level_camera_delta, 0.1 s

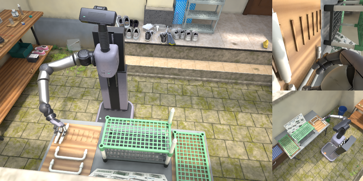R -490 1117 609, -7 76 -65, 99 0 -11, 34, tips 12 16 104, 19 62 105, 5 62 105, -8 34 55. Base. Camera 1196, 1 74 67, 100 -2 0

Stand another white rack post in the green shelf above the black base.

R499505500501501500501t500500500i500500500m500500500r500500500 B500500500
